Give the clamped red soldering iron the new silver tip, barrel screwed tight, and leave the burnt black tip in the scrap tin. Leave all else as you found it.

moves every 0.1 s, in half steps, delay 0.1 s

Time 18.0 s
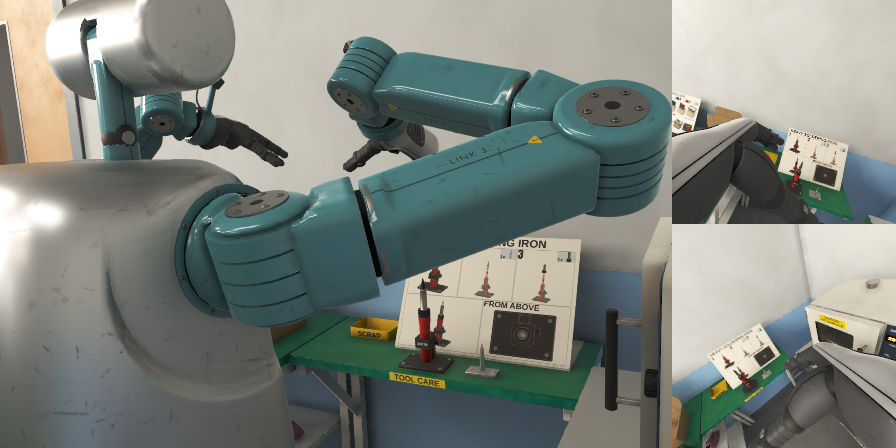C510 R517525480467556576594528520096t515488623i521606624m504606625e558514391 L471521539582558501500501400096t515512623i521394624m504394625e382539540

hold
B502501500
B507505500
B514511499
B522517499
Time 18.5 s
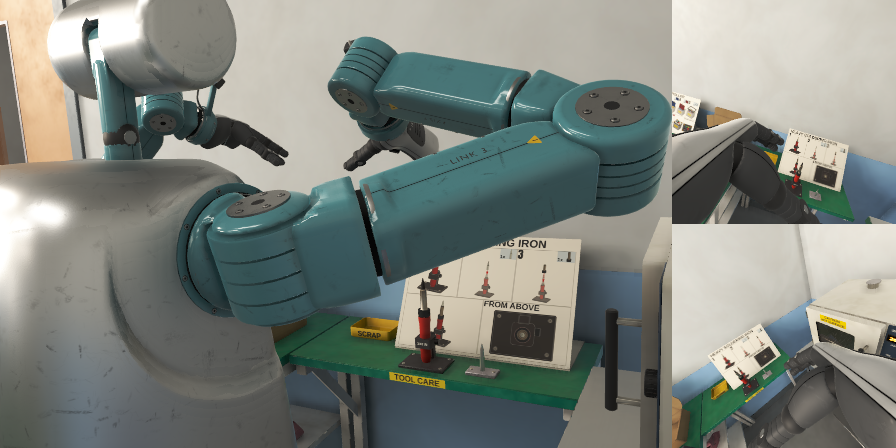C510 R517525482467556576594528520096t515488623i521606624m504606625e558514392 L472520540582558501500501400096t515512623i521394624m504394625e382539542

B529522499
B535526498
B540530498
B544533498
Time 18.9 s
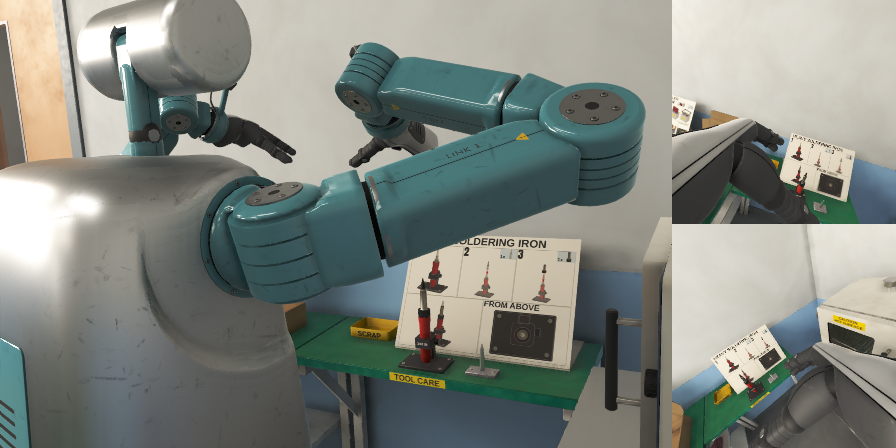C510 R520525499467556576594528519096t515488623i521606624m504606625e560514407 L474520557582558500499501400096t515512623i521394624m504394625e384539557

B548536498
B551538497
B553540497
B554540497
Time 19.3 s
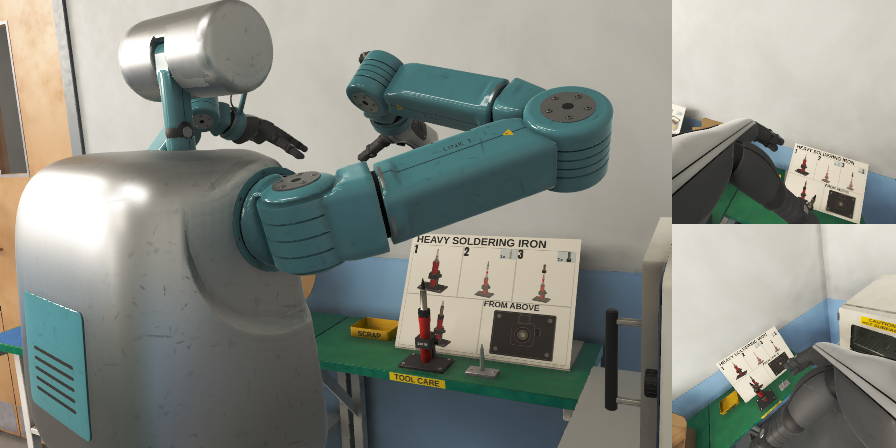C510 R524525525468556577594528519096t515488623i521606624m504606625e563514432 L479521584582558500499501400096t515512623i521394624m504394625e389539583

B554540498
B554540498
B552539497
B549537497
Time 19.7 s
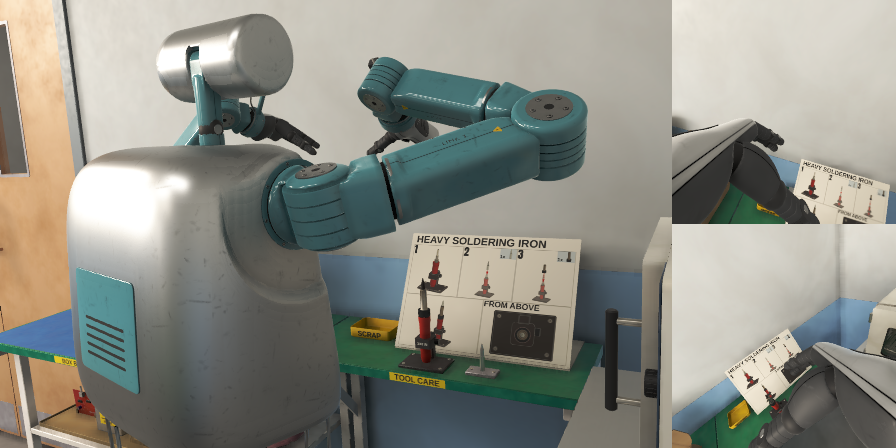C510 R529525555469556577594528518096t515488623i521606624m504606625e567514461 L484521614582558499498501400096t515512623i521394624m504394625e394539614

B545534498
B541531498
B536527498
B530522499
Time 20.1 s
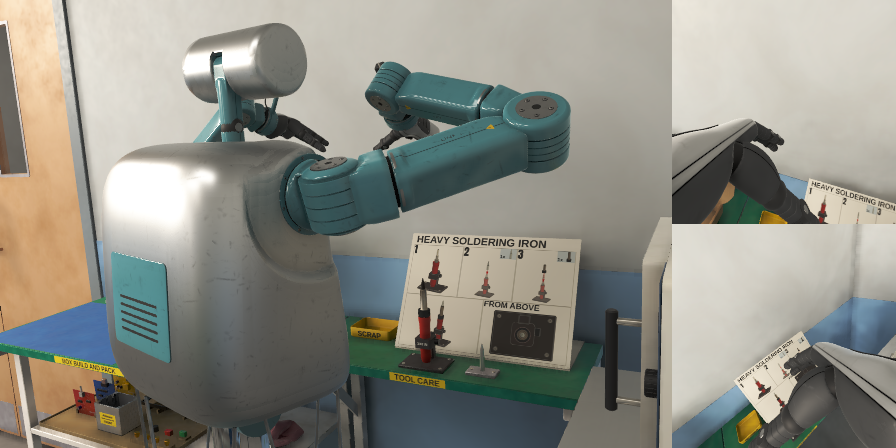C510 R533525578469556577594528517096t515488623i521606624m504606625e571514485 L489521638582558498497501400096t515512623i521394624m504394625e399539639

B523518499
B517513499
B510507499
hold
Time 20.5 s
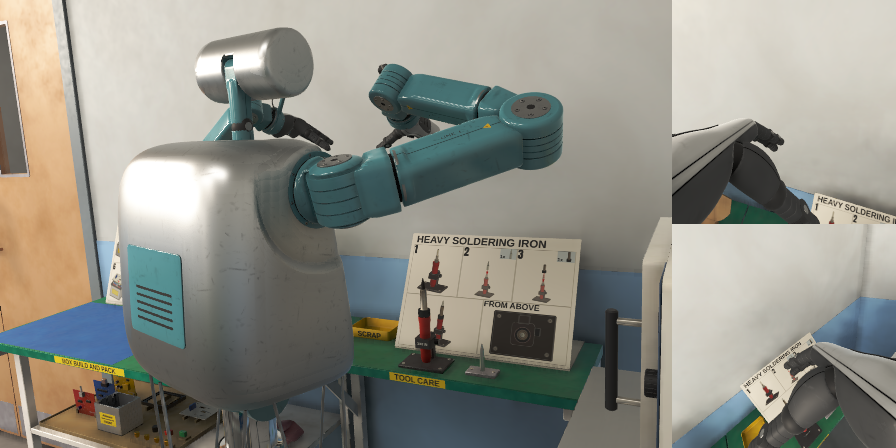C510 R535525590469556577594528517096t515488623i521606624m504606625e573514499 L491521650582558498497501400096t515512623i521394624m504394625e401539653

hold
hold
hold
hold
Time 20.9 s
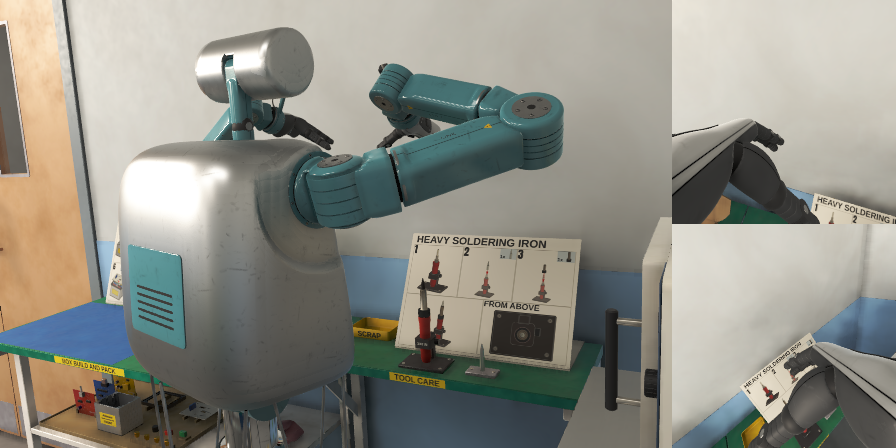C510 R535525589469556577594528517096t515488623i521606624m504606625e573514499 L491520649582558498497501400096t515512623i521394624m504394625e402539654

hold
hold
hold
hold
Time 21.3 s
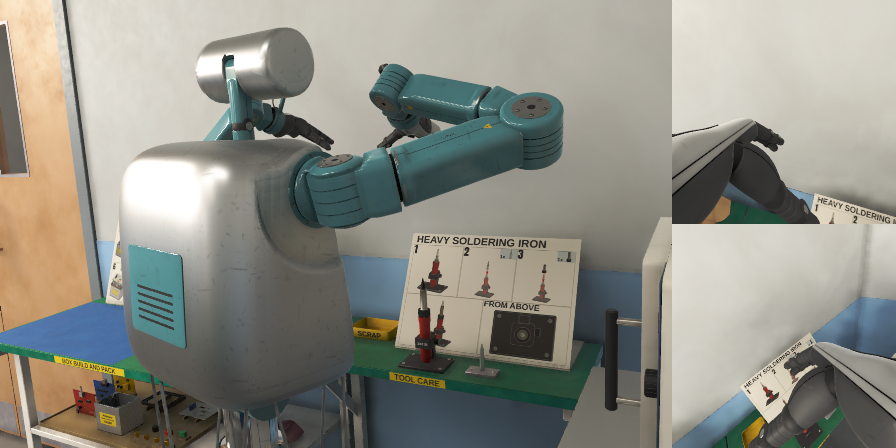C510 R535525590469556577594528517096t515488623i521606624m504606625e573514499 L491521649582558498497501400096t515512623i521394624m504394625e402539654

hold
R500506500e502514507 L500506500e508514501
R502522501e507540516 L502522501e520538504
R501540503e509562521 L503540503e526560506
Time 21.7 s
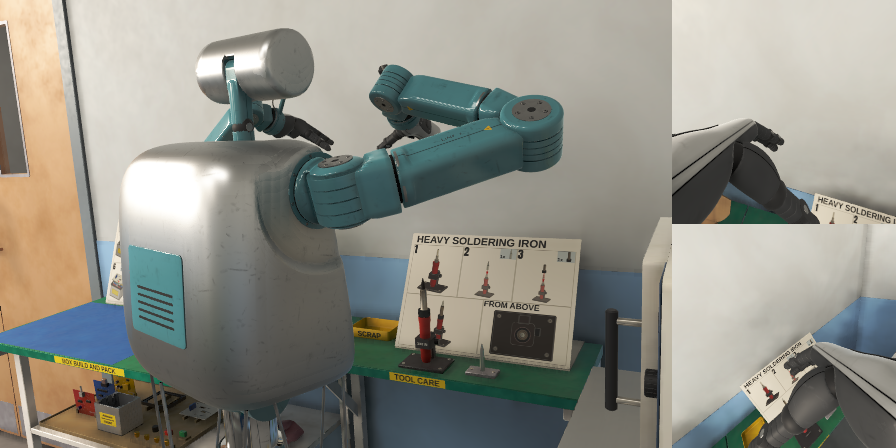C510 R535525590469556577594528517096t515488623i521606624m504606625e573515500 L491521650582558498497501400096t515512623i521394624m504394625e402540654

R503552503e510572523 L503552503e526570506
R501556503e511574521 L502556501e524572505
R500552500e510566519 L500552500500500500500e522566504
R498542499e508556518 L498544499e523558507
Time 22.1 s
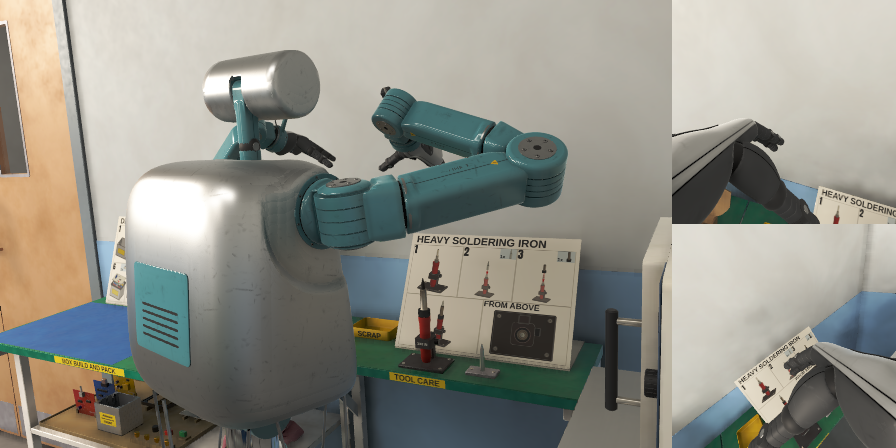C510 R536537590469556577594528517096t515488623i521606624m504606625e576530504 L492533650582558498497501400096t515512623i521394624m504394625e407554655

R498536499e507550520 L498536499e529552509
R499526497e505542519 L499524497e535544509
R499510497e503524514 Le528526505
L499500497
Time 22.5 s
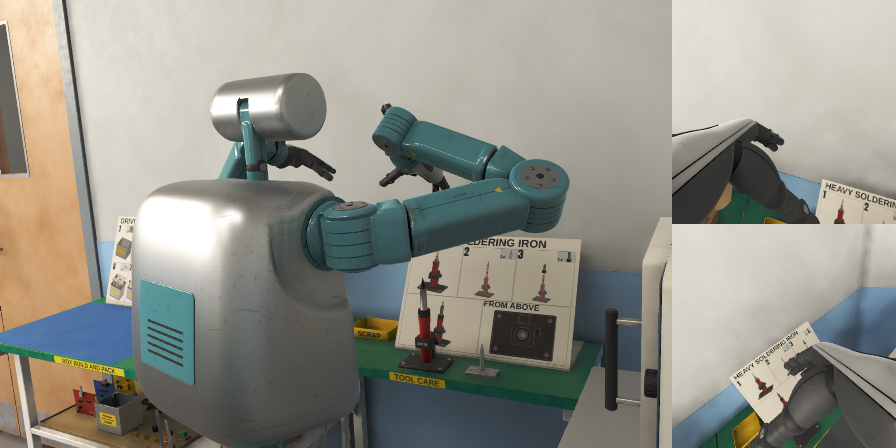C510 R535544590469556577594528517096t515488623i521606624m504606625e577541508 L492540650582558498496501400096t515512623i521394624m504394625e413565657

hold
hold
hold
R503516510494500493500t500503501i500497501m500497500 L509516499503508503500t500497501i500503501m500503500e479502498
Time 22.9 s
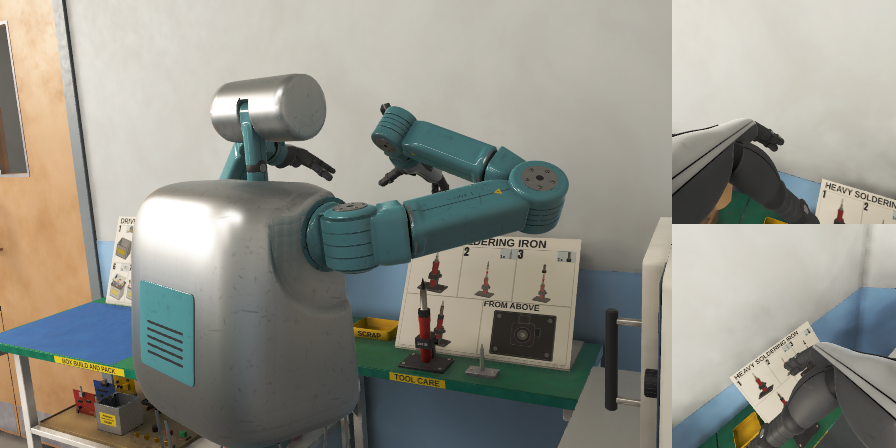C510 R535544590469556577594528517096t515488623i521606624m504606625e577541509 L491539650582558498497501400096t515512623i521394624m504394625e414566657

R502530518486500486500t500508501i500492501m500491500 L517532496506516507500t500492501i500508501m500509500e465502495
R501542526481500477500t500512501i500489501m500488500e491476529 L522548494506522511500t500488501i500511501m500512500e466514493
R502550529478500474500t500511500i500488500m500488500e488458525 L525556491509526514500t500488500i500512500m500512500e478524491
R501554524476500473500t500511500i500489500m500488500e484456530 L527562487509530514500t500489500i500511500m500512500e478528489
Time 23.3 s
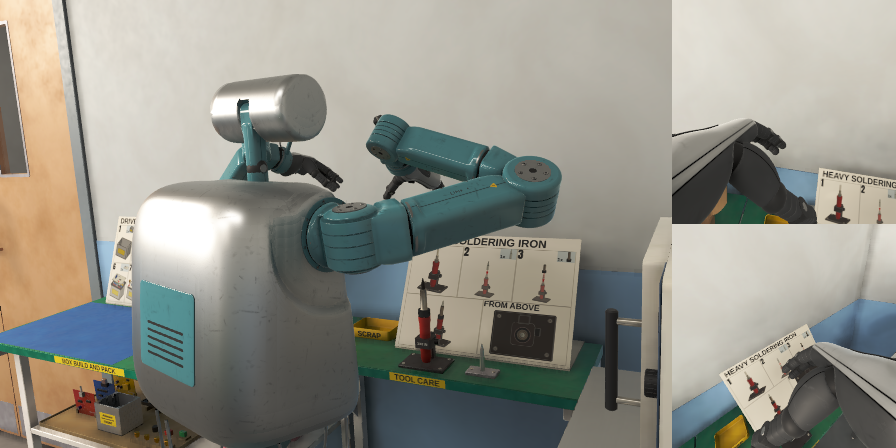C510 R536551594477567571597518515082t515498625i521595626m504596625e576539513 L495547648577563491484505401082t515502625i521405626m504404625e409568656

R501554520474500473500t500512500i500489500m500488500e481460538 L524568484509530514500t500488500i500511500m500512500
R500554517475500471500t500514500i500489500m500488500e476456538 L518572481509530514500t500487500i500511500m500512500e478534485
R499556513475500471500t500512500i500489500m500488500e472450538 L512576479511530515500t500488500i500511500m500512500e481538484
R500562506476500473500t500505500i500494500m500493500e468452539 L508582475511530515500t500490500i500512500m500512500
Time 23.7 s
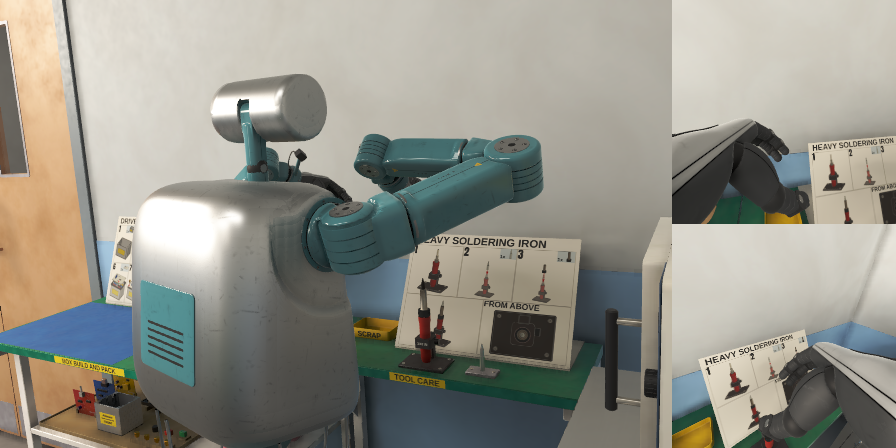C510 R536563597492582557599500513053t515513624i521581626m504581625e572530521 L499562644566572480462509408053t515487624i521419626m504419625e405574654

R499566502476500473500t500503500m500499500e461454545 L503586471509530514500t500491500i500512500m500512500
R498570499474500473500t500499500i500498500m500498500e460466553 L497590469509528514500t500491500m500507500
R498572495476500473500t500503500i500496500m500497500e458478557 L493594469509526514500t500491500i500506500m500505500
R498560493480500479500t500501500i500498500m500499500e462482547 L490592470508526514500t500499499i500503499
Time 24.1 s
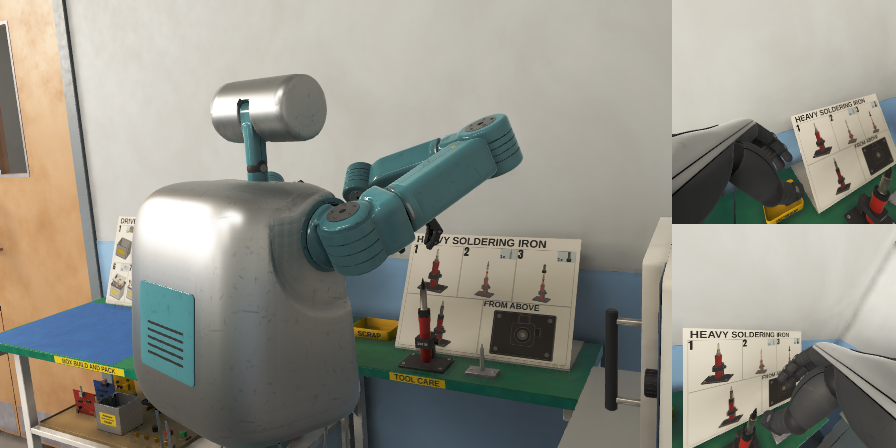C510 R537578597510590542597483515044t515517625i521576626m504576625e564521530 L499581638553581473443510419028t515476625i521432626m504432625e398580650

R500542496487500484500t500506499i500496499m500498499e475494535 L489586472506524511500t500496498i500507498m500504499
R499524497t500501500i500499500m500499500e486498520 L490568477505518509500t500500499i500501500m500501500
R499512497497500497500t500503500i500497500m500498500e494500509 L491548484503512508500t500496500i500502500m500501500
R501502498t500501500i500501500m500499500 L495526491502508505500t500494500i500502500m500501500
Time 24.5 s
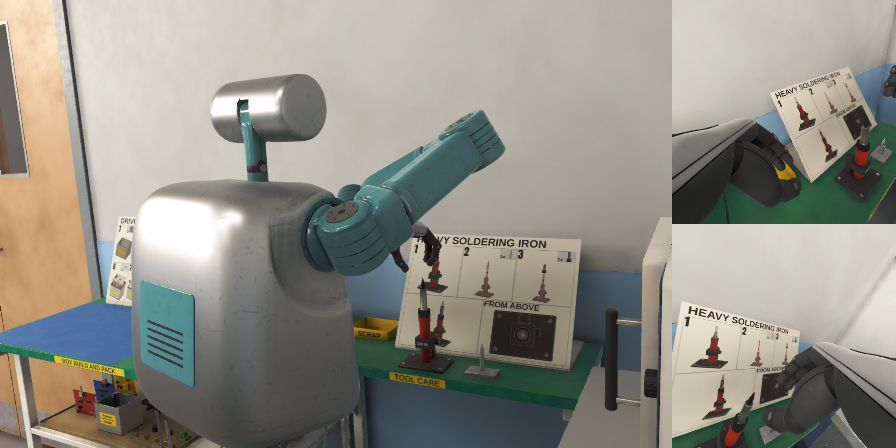C510 R537586596519592535595474517038t515520624i521572625m504573625e558519538 L496598632542586469430509429021t515472623i521437625m504435625e392583646

Rt500501500 L499510497t500494499i500503499m500501499
Ri500501500 L500502500t500502501i500498501m500501500
Lt500504501m500499500
L500500500i500497501
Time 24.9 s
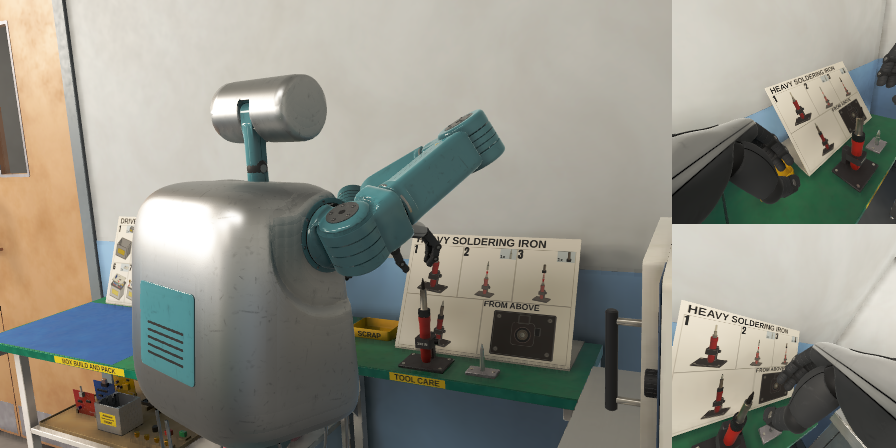C510 R537586596519592534595474517037t515521624i521573625m504573625e558519538 L496600631539586469428508431017t515469624i521437625m504436625e391583645

hold
R501500503499500502500
R503502508496506505500
R506502513490512509500
R507504520484518513500
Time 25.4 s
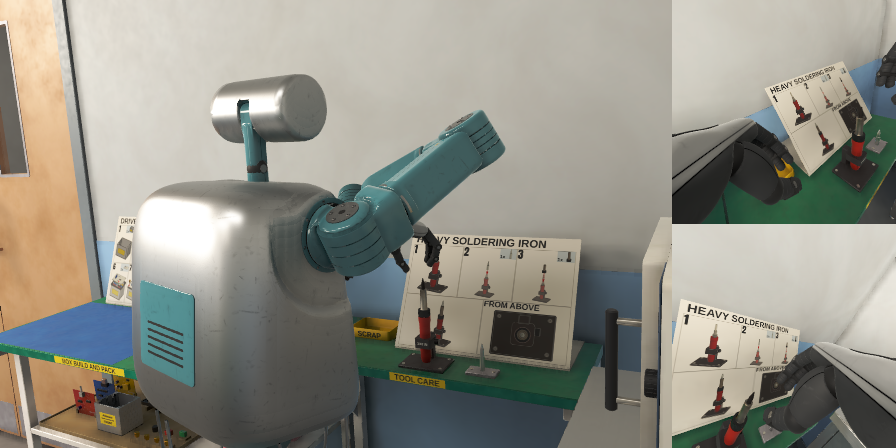C510 R538586596518593533596476515036t515521624i521573625m504573625e558519538 L496600631539586469428508431021t515471624i521435626m504435625e391583645

R509504525481522516500
R512506529480526518500
R513504527481526516500
R511506526481524516500
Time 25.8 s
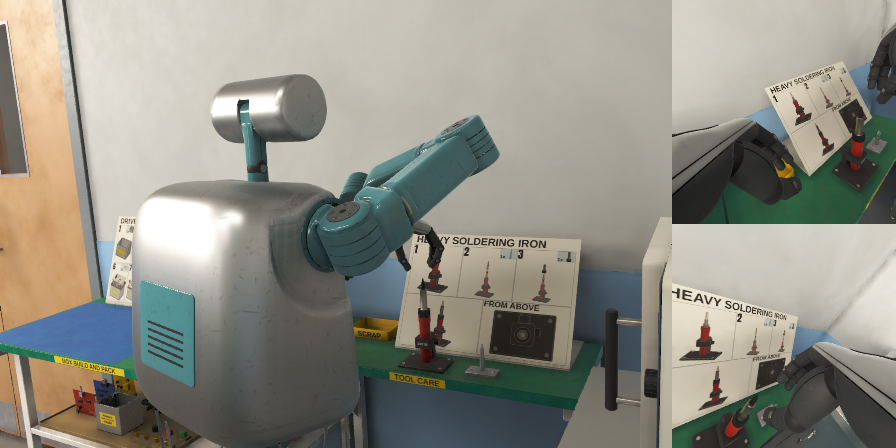C510 R539587601512598518599488502036t515521624i521573625m504573625e556522542 L496600631539586469428508431021t515471624i521435626m504435625e391583645

R511508526481524516500
R509516521484528513500
R508528514489530511500
R503540508496532505500e483526528
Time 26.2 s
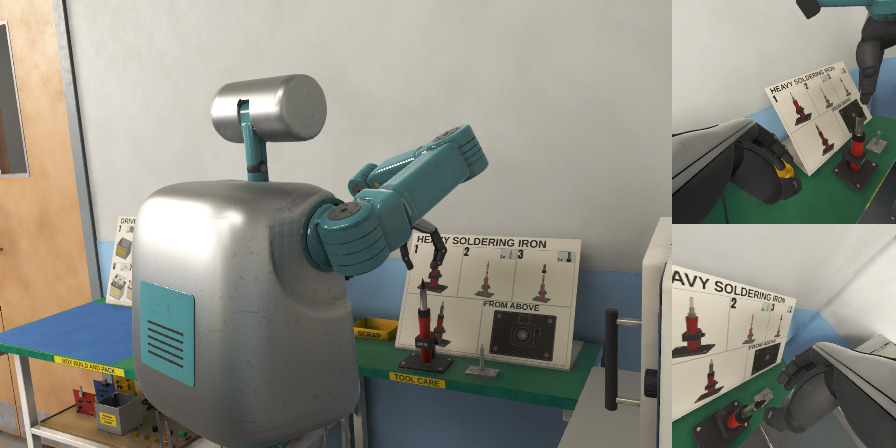C510 R541590605502600502599498484036t515521624i521573625m504573625e552526548 L496600631539586469428508431021t515471624i521435626m504435625e391583645

R501548503499536502500e483528528
R500554500500536500500e487544527
R500554500500536500500e494556521
R502554501501536498500e498568516
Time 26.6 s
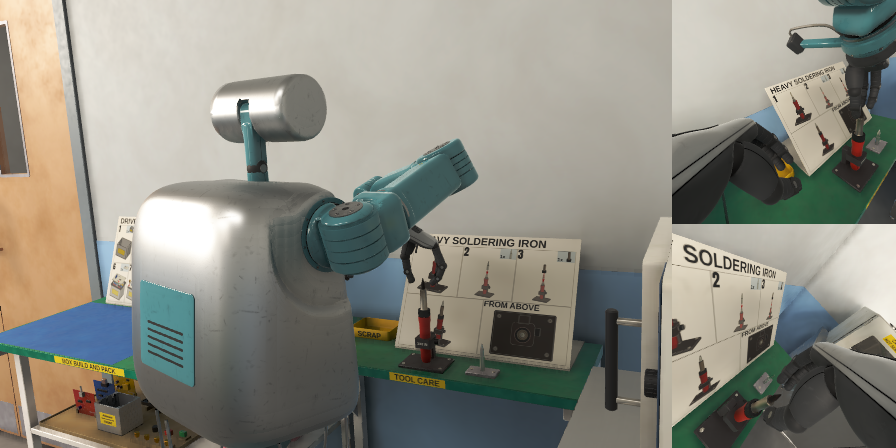C510 R541599606499600500591500460036t515521624i521573625m504573625e549533554 L496600631539586469428508431021t515471624i521435626m504435625e391583645

R500550500501534498500e493566517
R498548499500528500500e496564509
R500542500500522500500t500502500i500497500m500498500e495552507
R503540499500518500500t500505500i500495500m500496500e493540506
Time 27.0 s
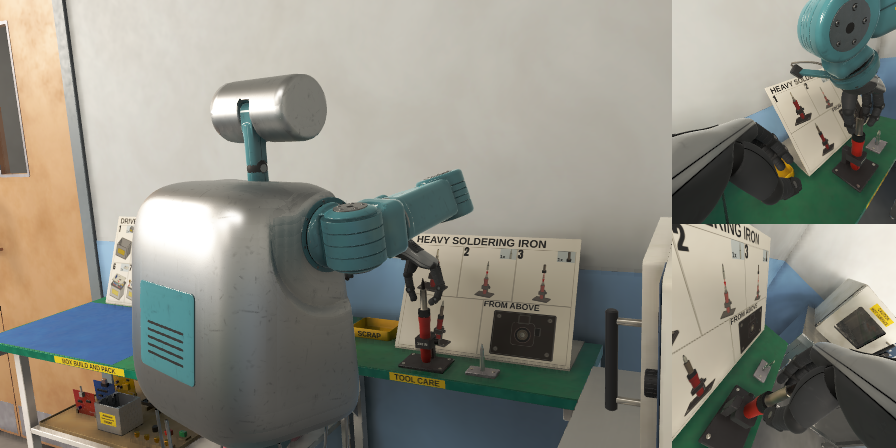C510 R541610606500600500579500439036t515521624i521573625m504573625e548547557 L496600631539586469428508431021t515471624i521435626m504435625e391583645

R500532500500514500500i500495500m500496500e491528507
R500520500501508498500t500504500i500495500m500496500
Rt500504500i500495500m500496500
Rt500504500i500495500m500496500
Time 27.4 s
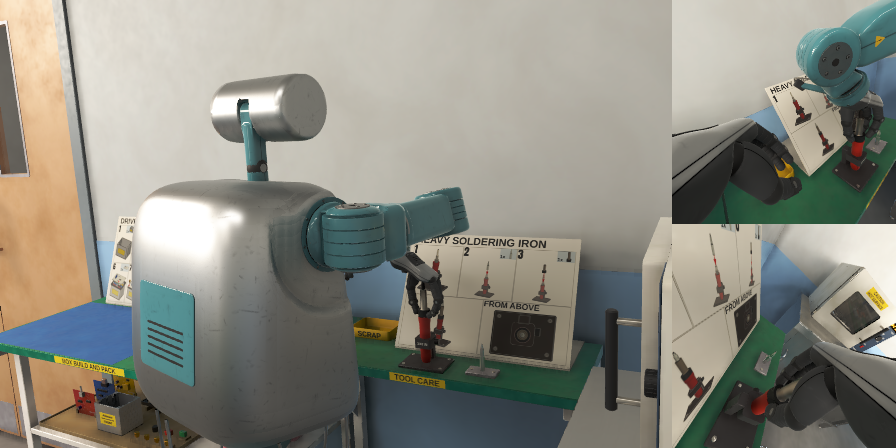C510 R542617606500600500572500431027t515526624i521567625m504568625e547553559 L496600631539586469428508431021t515471624i521435626m504435625e391583645

Rt500499500i500497500m500496500
Ri500500499m500496501
Rm500496501
R499500502499496502500t500508499i500494499m500499499
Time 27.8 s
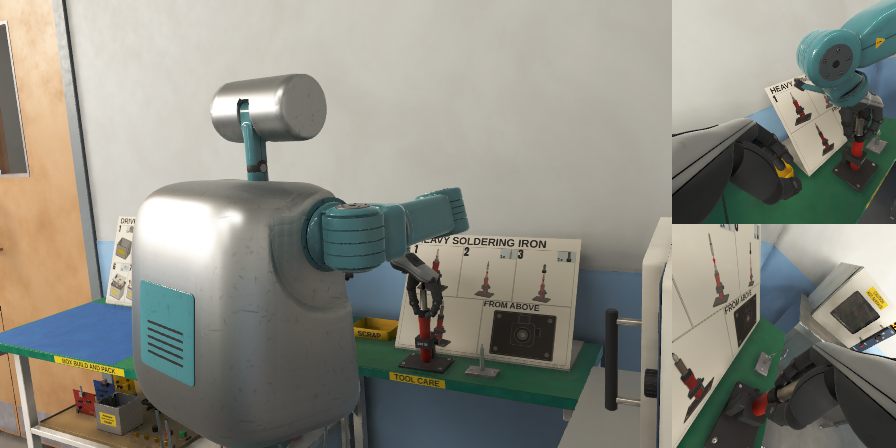C510 R542617606500600500572500431023t515526624i521565626m504564625e547553558 L496600631539586469428508431021t515471624i521435626m504435625e391583645

R497500501499476502500t501516497i500489498m500497498e512502492
R497498501502454501500t501517495i499488497m500496497e524504482
R500498500502442501500t501517495i499487496m500494498
R500498500500436500500t499518494i499485495m500494497
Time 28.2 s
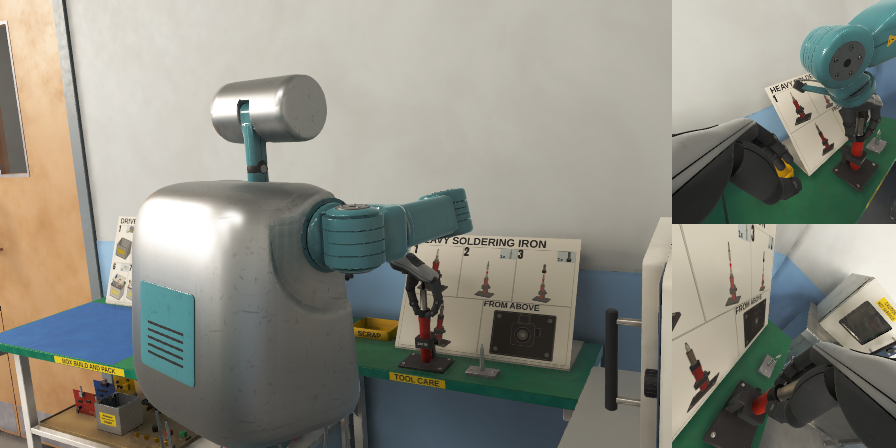C510 R541617606500600500583500444020t517529624i521564626m504563625e549554557 L496600632539586469428508431021t515471624i521435626m504435625e391583645

R499498502500422500500t497520493i500483494
R499498502500406500500t495523492i499482493m501494497
R499498497500398500500
R498498495500394500500t492522492
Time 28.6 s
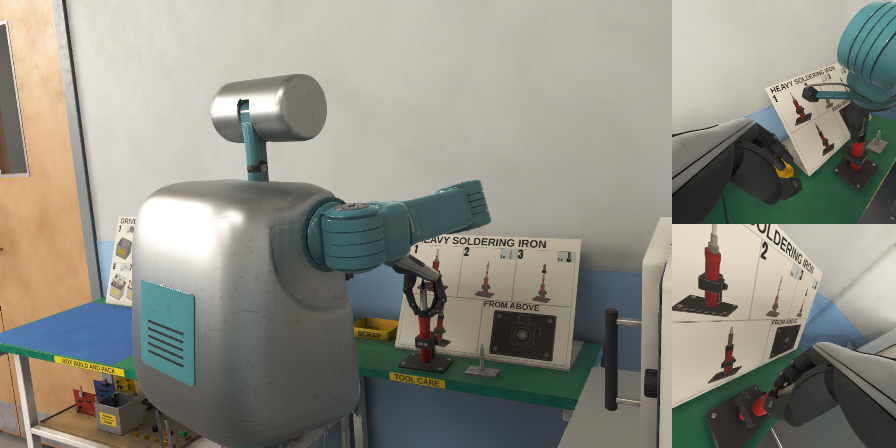C510 R542617607500600500600500497016t522531624i521562625m503562624e557549550 L496600632539586469428508431021t515471624i521435626m504435625e391583645

R498498493498394499500i500484494m501493497
R499498491498394499500t488518492m501492497
R502498490499396502500
R504498489499396502500t485514494m501491497
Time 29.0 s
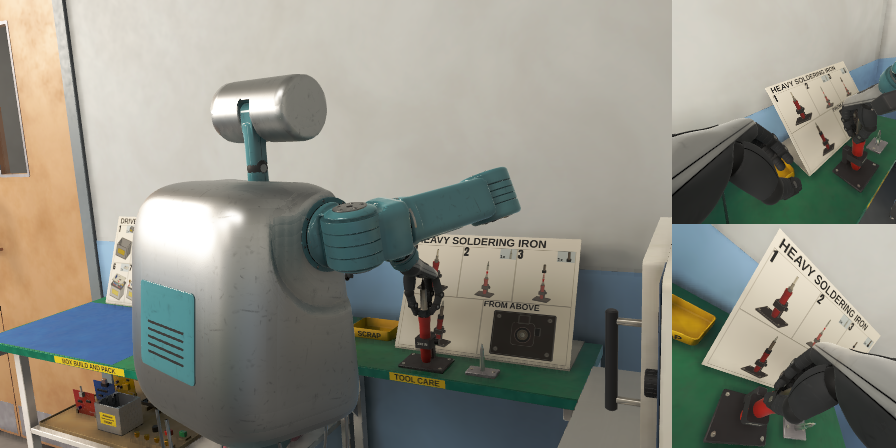C510 R541617607501600500574500567010t525536622i521559624m504563624e567544537 L496600632540586469428508431021t515471624i521435626m504435625e391583645

R507498488500398500500t493514494m500493497
R511498487498402499500
R513500488497416501500t493509497i499488496m500491497
R514498491499436502500t494505499
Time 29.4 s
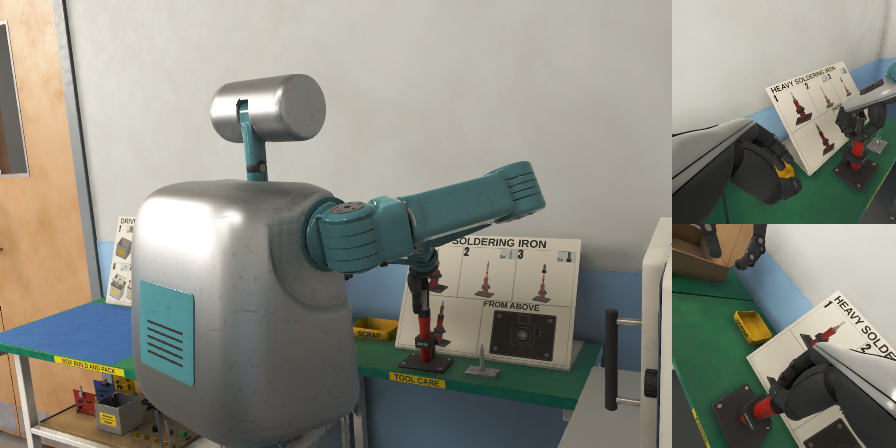C510 R539617607501600499508501600000t525548618i521557623m504563625e573540524 L496600632540586469428508431021t515471624i521435626m504435625e391583645

R516498493502464501500t493497502i500493498m501495498e498478493
R516500493500490500500t490483506i501504500m501503500
R514500492498520499500t489473507i501513501m501509501
R514500492498548499500t488470507i500514501m500509501
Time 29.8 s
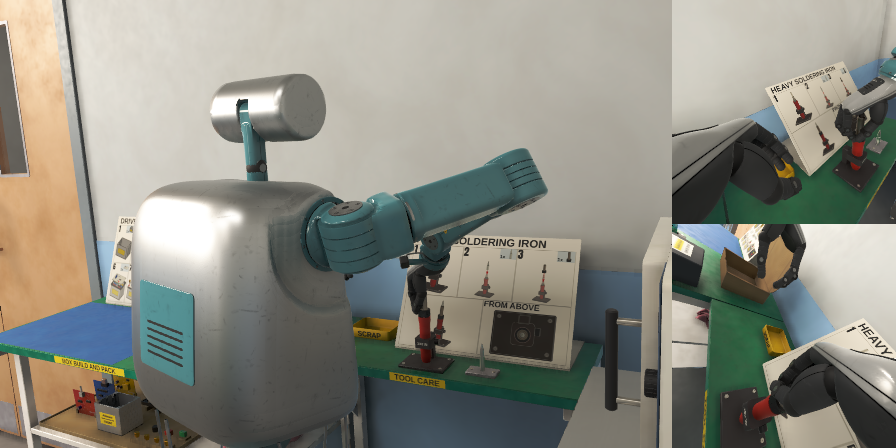C510 R539617606500600500477499597000t527551617i521557624m504562624e572536523 L496600632540586469428508431021t515471624i521435626m504435625e391583645

R516504493498578499500t486466507e506536502
R517508494498598499500t484464506
R516510491498608499500t482462505i500501500
R513510490498612499500t479461503
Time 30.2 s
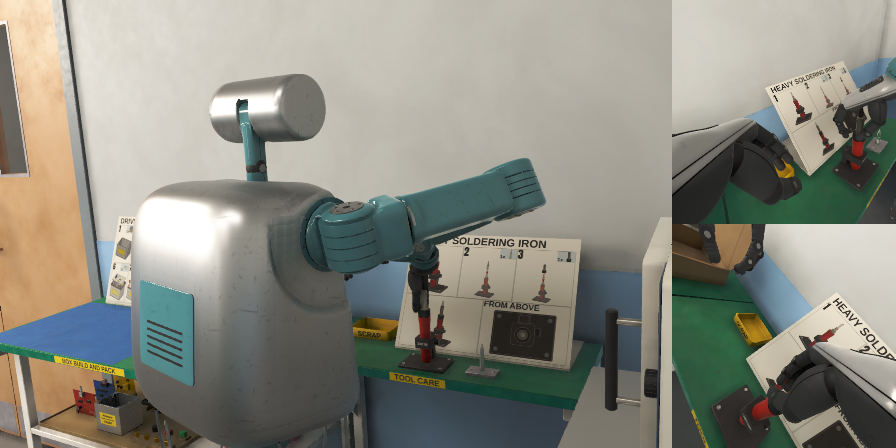C510 R540615607500600500525500597015t525541620i521571625m504571625e572541526 L496600632539586469428508431021t515471624i521435626m504435625e391583645

R509504495503610499500t486479500
R502500501501608498500t502507500
R501500503500610500500t508516501
R500500500500610500500t508515500
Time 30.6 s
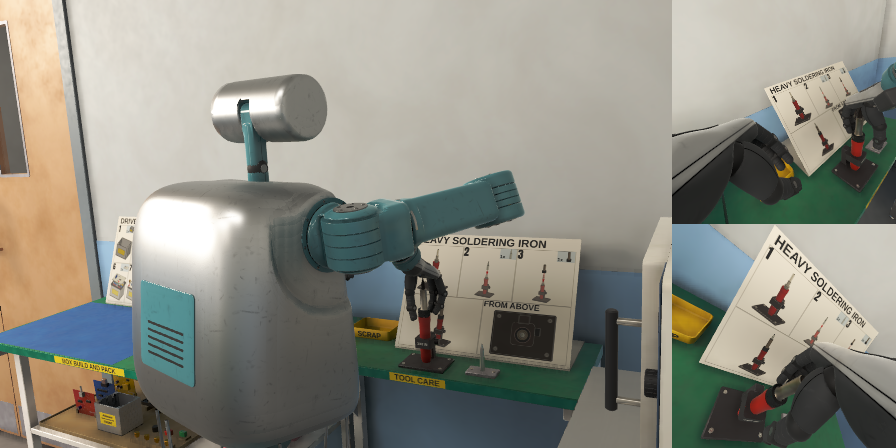C510 R542616606500600500586500551048t507508624i521571625m504571625e565546539 L496600631539586469428508431021t515471624i521435626m504435625e391583645

R500502500498608499500e441516567
R500502500498606499500e439500562
R499498502501606498500e447522548
R500498500501606498500
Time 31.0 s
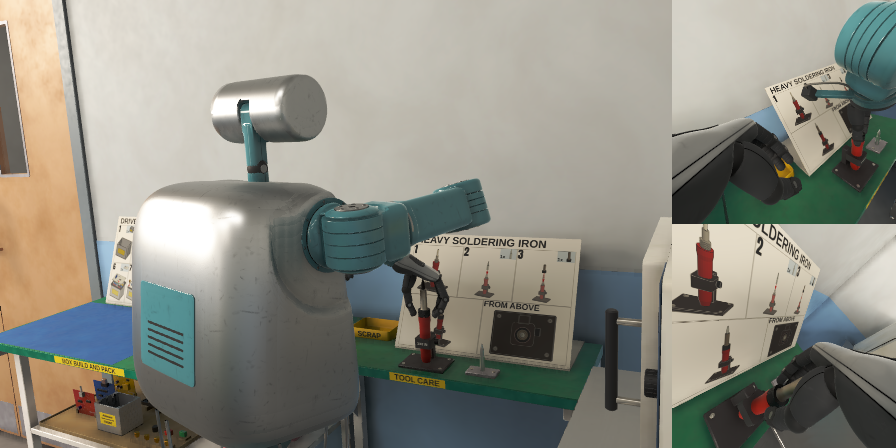C510 R542617606499600500597501474034t515522624i521571625m504571625e553549553 L496600631539587469428508431021t515471624i521435626m504435625e391583645

R501502498500606500500
R503502499498606499500e456510530
R502500501498606499500e457498526
R502498501501606498500e466498521
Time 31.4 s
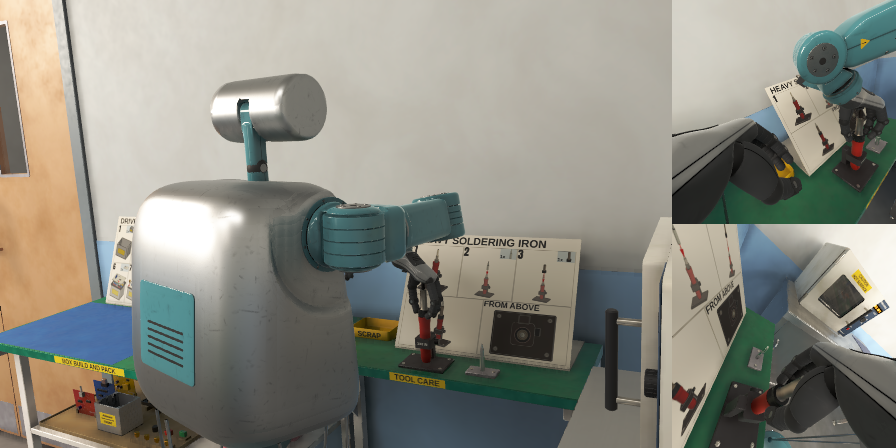C510 R541617606499600500550500414034t515522624i521571625m504571625e544555560 L496600631539586469428508431021t515471624i521435626m504435625e391583645

R503498499503604499500
R503500499502604501500
R500502500500606500500
R500502500500606500500
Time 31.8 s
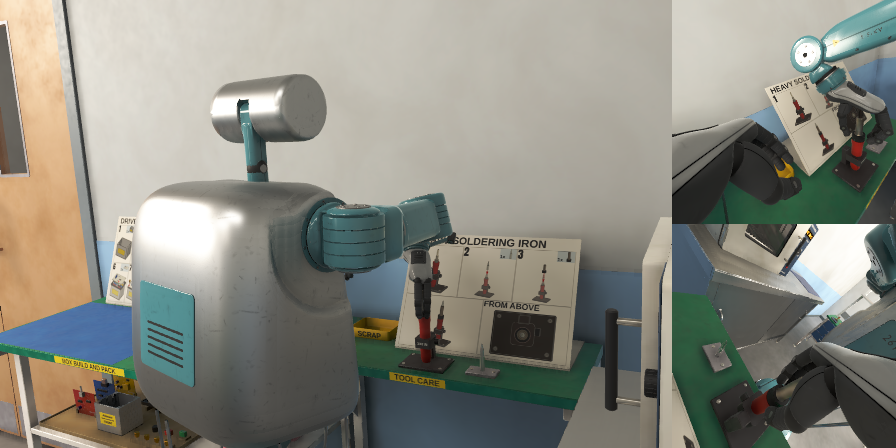C510 R542616606500600501476501403034t515522624i521571625m504571625e539557563 L496600631539586469428508431021t515471624i521435626m504435625e391583645

R503500499500606500500
R503500499500606500500e585500432
R501500498500606500500
R499498497500606500500
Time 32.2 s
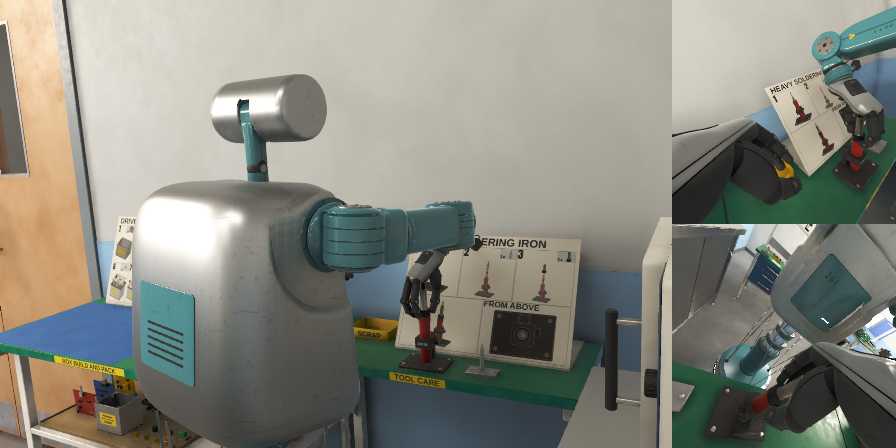C510 R542617606501600500414501448034t515522624i521571625m504571625e552558554 L496600631539586469428508431021t515471624i521435626m504435625e391583645

R499500497502606501500
R500500500502606501500
R500500500502606501500
R498500499502604501500i500499500m500497500
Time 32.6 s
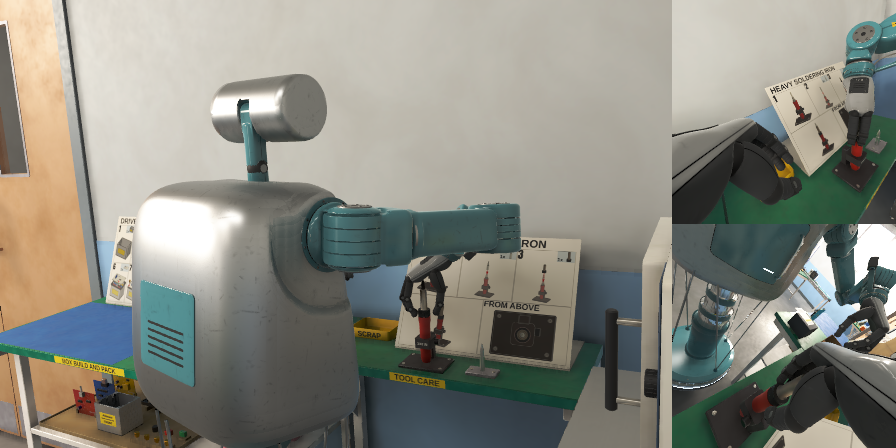C510 R542617606501600499403501524034t515522624i521571625m504571625e568558535 L496600631539586469428508431021t515471624i521435626m504435625e391583645

R498500499504588501500t500503500i500496500m500495500
R498498499504566501500m500495500
R498498499501538503500t500504500i500496500m500495500e506470485
Rt500504500i500496500m500495500
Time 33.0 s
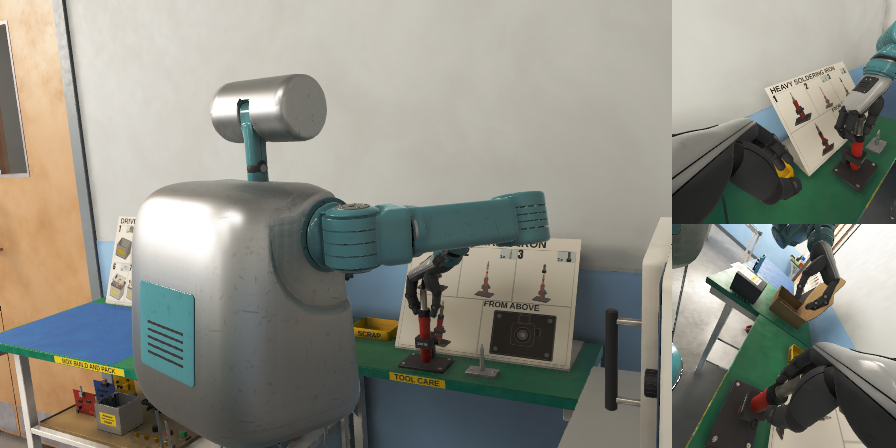C510 R542617606501600500436500577028t515524624i521568625m504567625e575551522 L496600631539586469428508431021t515471624i521435626m504435625e391583645

R498500499500502500500i500496500m500495500
Rt500501500i500501500m500494500
Rt500503499i500498499m500498499
R501502498500496500500t501512497i500492498m500496498
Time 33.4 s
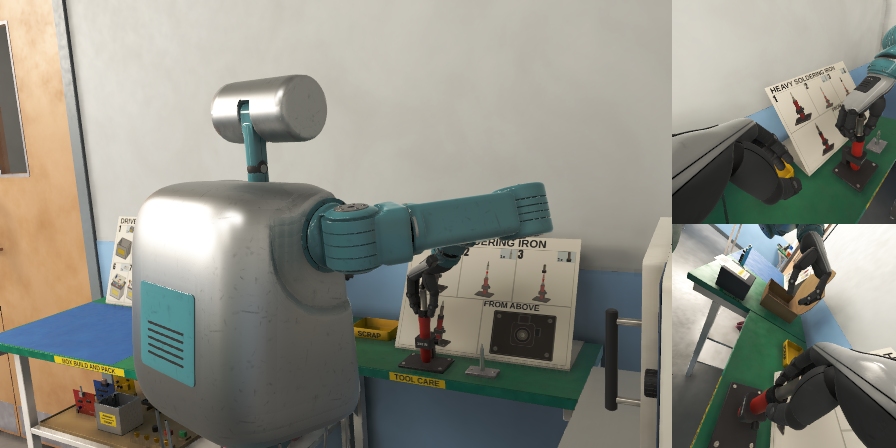C510 R541616606500600500441500581023t515526624i521566625m504562626e575549521 L496600631539586469428508431021t515471624i521435626m504435625e391583645

R501502498500478500500t502516496i500490497m500495497
R501500498498454499500t501513497i500492498
R500502500498428499500
R500502500500406500500t499511497i499490498
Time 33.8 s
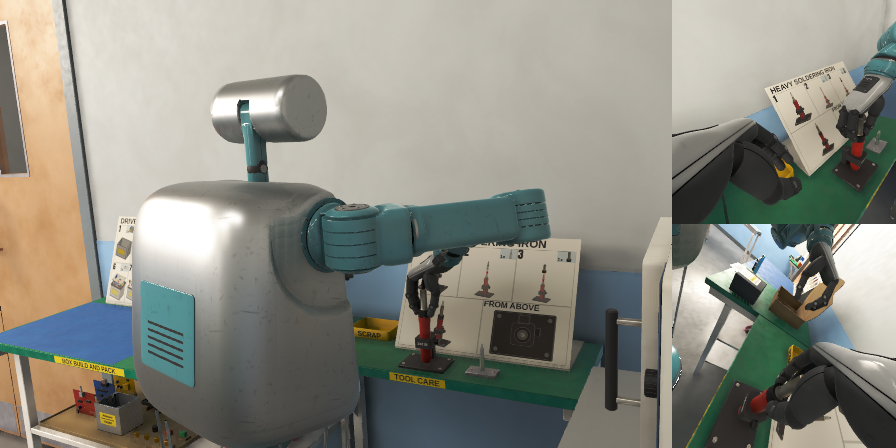C510 R542616606500600500429500570019t517529624i521566625m503561625e574552523 L496600631539586469428508431021t515471624i521435626m504435625e391583645

R499500497500394500500t498512496i499489497
R497500497498392499500t497513496i500487496
R499500497498392499500t499513496m501495498
R501500498500392500500
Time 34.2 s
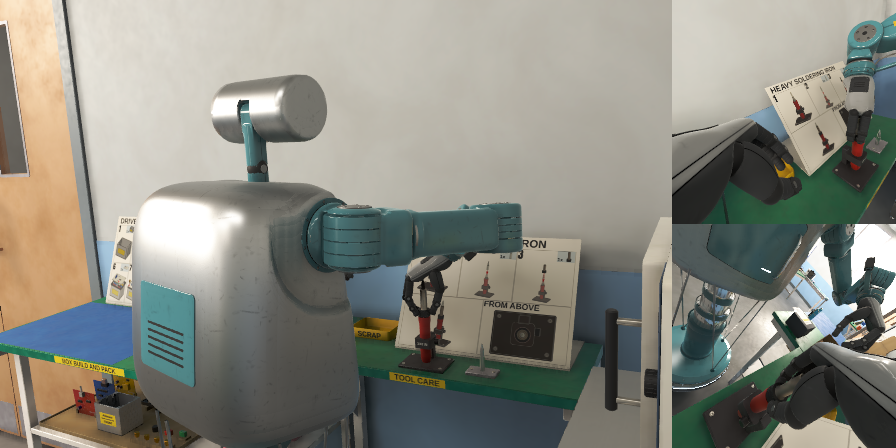C510 R542616606500600500400500506019t515530624i521566625m503561625e566558539 L496600632539586469428508431021t515471624i521435626m504435625e391584645

R501500498501394498500t502508498i499492498m501497499
R501500498499394497500
R503500499499394497500
R503500499499394497500
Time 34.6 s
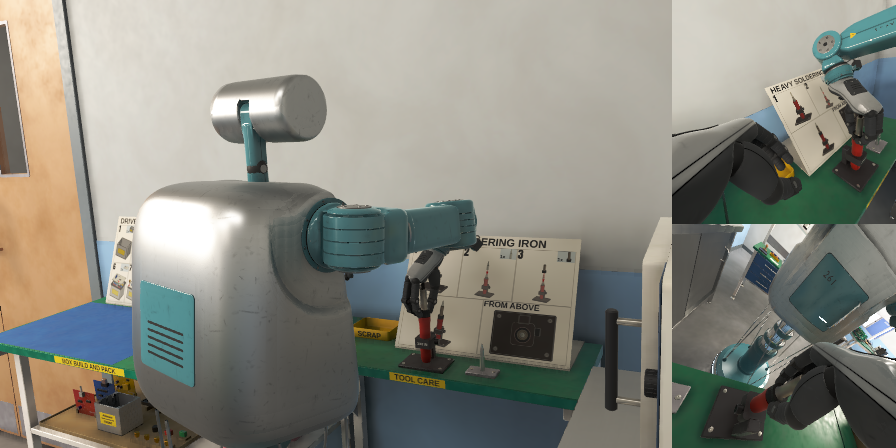C510 R541616606500600501425500434019t514529624i521565625m504561625e548558557 L496600631539586469428508431021t515471624i521435626m504435625e391584645

R503500499501394498500
R503500499500394500500
R504500500500394500500t501511497i500491497m500496498
R504500500500392500500t501513496i500490497e527486487
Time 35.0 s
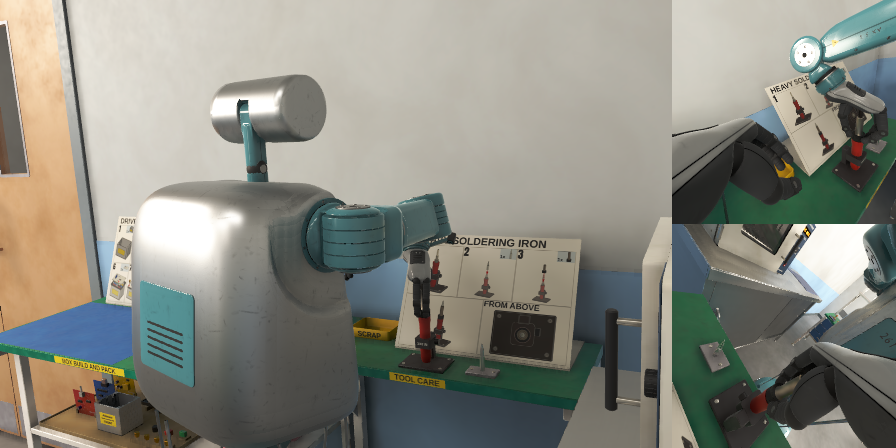C510 R541616606500600500493500400019t515529624i521565625m504561625e539556563 L496600631539586469428508431021t515471624i521435626m504435625e391583645

R504500501500392500500t502514496m501495498e537494476
R502500501502394501500e543496472
R502500501502394501500e548494465
R504500501502394501500e552500460
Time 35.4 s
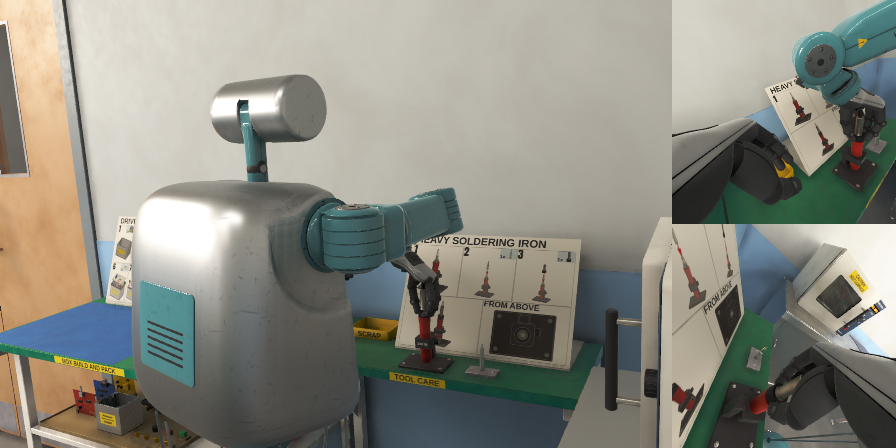C510 R541616606500600499565499424019t514529624i522565625m504561625e545553559 L496600631540586469428508431021t515471624i521435626m504435625e391583645

R503500503502394501500
R501500503501394503500
R501500503501394503500
R501500503501394503500
